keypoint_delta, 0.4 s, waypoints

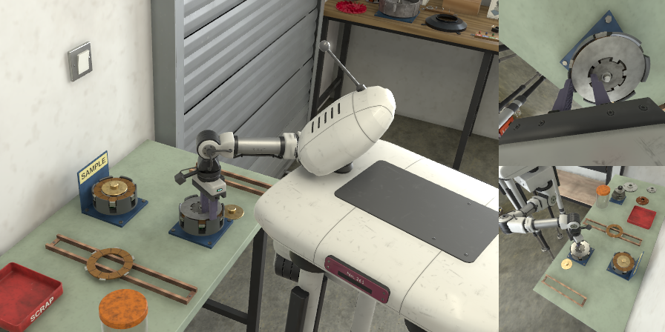R -55 1111 1452, 3 100 -5, -57 6 82, 33. Base. Camera 1202, 3 55 84, 100 -6 0

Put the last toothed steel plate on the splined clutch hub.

R501500499507499489490501514 B500500500
